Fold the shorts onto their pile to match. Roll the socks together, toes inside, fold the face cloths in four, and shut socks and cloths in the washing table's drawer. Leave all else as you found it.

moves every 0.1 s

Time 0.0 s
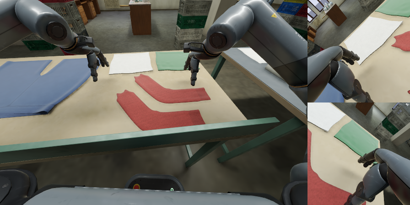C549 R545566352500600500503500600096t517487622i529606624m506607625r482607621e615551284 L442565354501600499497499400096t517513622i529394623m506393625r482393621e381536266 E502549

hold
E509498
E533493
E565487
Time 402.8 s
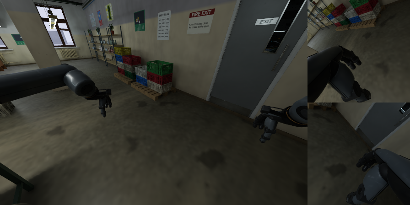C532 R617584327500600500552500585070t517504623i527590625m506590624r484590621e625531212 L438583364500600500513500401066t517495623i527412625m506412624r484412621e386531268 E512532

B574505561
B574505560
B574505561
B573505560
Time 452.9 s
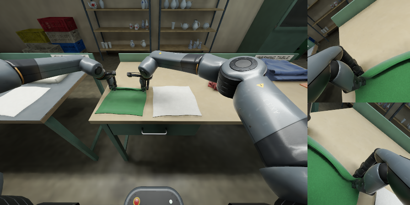C545 R485604389491600498492502600000t517534624i524550625m506550624r487547621e560538312 L437606390509600499508498400001t518466624i524449625m506447625r487453621e397533289 E500545

R500489495502503500500 L499488495502503500500t504463482m500513493
R499485492502502500500 L499484492502502500500m500514493e495490491
R499484489503501500500 L499484490502501500500
R500485487503501500500e507482495 L499484488503501500500
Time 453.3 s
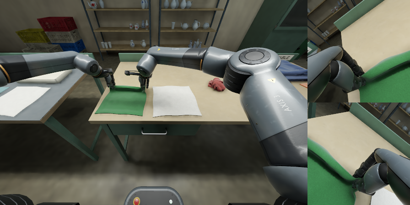C545 R485598386491600502495498600000t517534624i524550625m506550624r487547621e562533311 L436599387509600502505502400001t517466624i524449625m506448625r487453621e395530285 E500545

R499485485503500500500e506481495 L499486486503500500500
R499487483503500500500 L498487483503500500500
R499489481503500500500 L498488482503500501500
R499491480503500500500 L498491481503500501500
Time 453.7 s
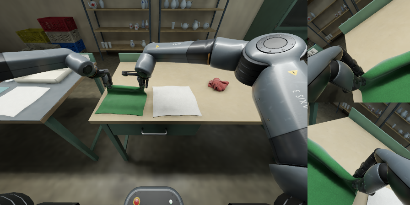C545 R484592378491599507495493600000t517534624i524550625m506550624r487547621e566526309 L436594380508599508505507400001t517466624i524449625m506448626r487453621e391526277 E500545

R499492480503500500500m500489494 L498493480503500500500
R499494478503500500500 L498494479504500500500
R498495477504500500500 L498495478504500500500
R498498477504500500500 L498497478503500500500
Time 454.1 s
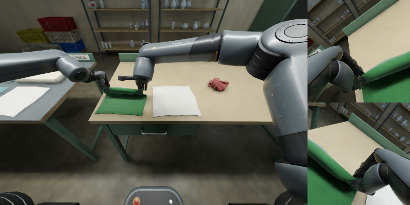C545 R484590368490599513495487599000t517534624i524550625m506550625r487547621e568520306 L435591370508599514505513401001t517466624i524449625m506448626r487453621e386525268 E500545

R499500478503500500500 L497500479503500500500
R499504478502500499500 L498504480503500500500
R498507479502500499500 L498508480502500500500
R498510479502500500500 L497510481502501500500
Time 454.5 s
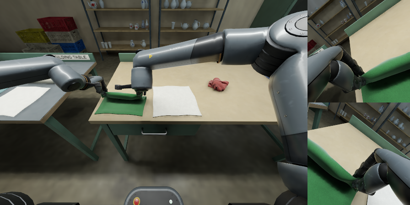C545 R483592359491598517496483598000t517534624i524551625m506550625r487547621e568517305 L434593361508598518505518402001t517466624i524449625m506448626r487453621e382526259 E500545

R499512481503500500500 L497511482502501500500
R499512482 L498512483502500500500
R499512484502500500500 L498513484
R500512486 L498513486
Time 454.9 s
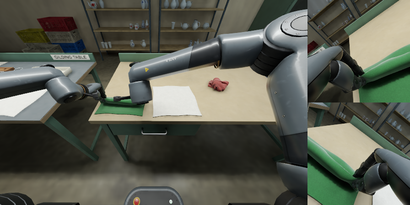C545 R482597352490597520496479598000t517534624i524551625m506550625r487547621e567517305 L433599354508597521505520402001t517466624i524449625m506448626r487453621e381527253 E500545

R500512487 L498512488500500501500
R499512488 L499512490
R499511491 L499511492500500500500
R500506495
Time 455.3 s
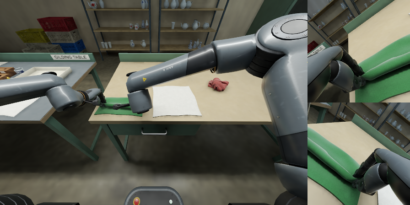C545 R482602347490597520496479598000t517534624i524551625m506550625r487547621e565518306 L432603350508597521505521402001t518466624i524449625m506448625r487453621e380528250 E500545

hold
L500501500
hold
Rt505535484i498479490m500491495r500502500 L500501499t504465484i498521490m500511494r500498500
R501500498t502517493i500495497m500505499r499512502 L500500497t501482493i500504497m500498498r499491501
